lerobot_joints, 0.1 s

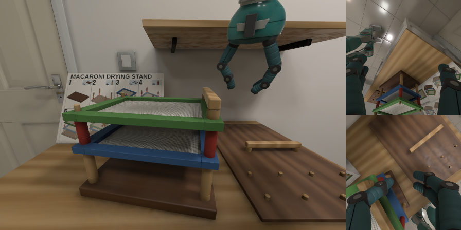R joints 84 83 -57 125 -93 102 31, 402 -319 239, 20 -26 -94, -86 -50 -4, 36, tips 0 -27 146, 12 26 146, -12 26 146. L joints 68 77 -35 95 -77 102 43, 455 323 255, 2 -24 -97, 99 10 -1, 126, tips 0 76 146, 12 -74 147, -12 -75 146. Torso joints 481. Base. Head -25 18. Camera 193 -39 261, 86 -40 -30, -42 -91 0
{"right_j1.pos": 83.9, "right_j2.pos": 83.0, "right_j3.pos": -57.2, "right_j4.pos": 125.3, "right_j5.pos": -92.9, "right_j6.pos": 102.4, "right_j7.pos": 30.8, "right_grip.pos": 28, "right_thumb_x.pos": 0.0, "right_thumb_y.pos": -27.0, "right_thumb_z.pos": 145.6, "right_index_x.pos": 11.5, "right_index_y.pos": 25.8, "right_index_z.pos": 146.3, "right_middle_x.pos": -11.5, "right_middle_y.pos": 25.7, "right_middle_z.pos": 146.4, "left_j1.pos": 68.1, "left_j2.pos": 77.1, "left_j3.pos": -34.7, "left_j4.pos": 95.5, "left_j5.pos": -76.7, "left_j6.pos": 101.5, "left_j7.pos": 43.0, "left_grip.pos": 100, "left_thumb_x.pos": 0.0, "left_thumb_y.pos": 75.6, "left_thumb_z.pos": 145.7, "left_index_x.pos": 11.5, "left_index_y.pos": -74.2, "left_index_z.pos": 146.7, "left_middle_x.pos": -11.5, "left_middle_y.pos": -74.5, "left_middle_z.pos": 146.4, "t1.pos": 481.2, "forward.pos": 0.0, "left.pos": 0.0, "turn_left.pos": 0.0, "pan.pos": -24.8, "tilt.pos": 17.7}

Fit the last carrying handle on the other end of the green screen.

{"right_j1.pos": 79.9, "right_j2.pos": 86.4, "right_j3.pos": -58.1, "right_j4.pos": 124.7, "right_j5.pos": -94.1, "right_j6.pos": 100.7, "right_j7.pos": 35.1, "right_grip.pos": 29, "right_thumb_x.pos": 0.0, "right_thumb_y.pos": -27.4, "right_thumb_z.pos": 145.5, "right_index_x.pos": 11.5, "right_index_y.pos": 25.2, "right_index_z.pos": 146.2, "right_middle_x.pos": -11.5, "right_middle_y.pos": 25.8, "right_middle_z.pos": 146.3, "left_j1.pos": 68.1, "left_j2.pos": 77.0, "left_j3.pos": -34.8, "left_j4.pos": 95.5, "left_j5.pos": -76.7, "left_j6.pos": 101.5, "left_j7.pos": 43.0, "left_grip.pos": 100, "left_thumb_x.pos": 0.0, "left_thumb_y.pos": 75.9, "left_thumb_z.pos": 145.0, "left_index_x.pos": 11.5, "left_index_y.pos": -74.2, "left_index_z.pos": 146.8, "left_middle_x.pos": -11.5, "left_middle_y.pos": -74.5, "left_middle_z.pos": 146.5, "t1.pos": 481.2, "forward.pos": -0.1, "left.pos": 0.0, "turn_left.pos": 0.0, "pan.pos": -24.7, "tilt.pos": 17.7}
